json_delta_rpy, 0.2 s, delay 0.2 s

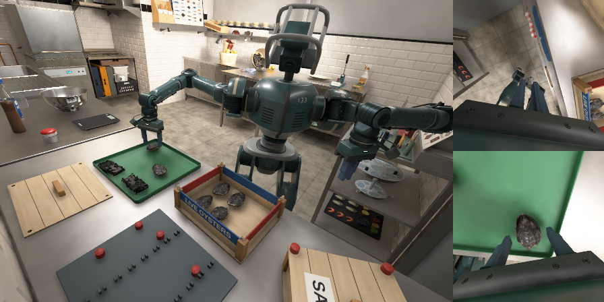R 167 -586 44, 1 0 -100, -14 -99 0, 71. L 379 202 166, 1 0 -100, 44 -90 1, 14. Base. Camera 974 -116 543, -85 -11 -51, -17 98 8

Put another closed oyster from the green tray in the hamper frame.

{"right": {"position": {"x": -0.2, "y": 0.2, "z": -5.2}}}
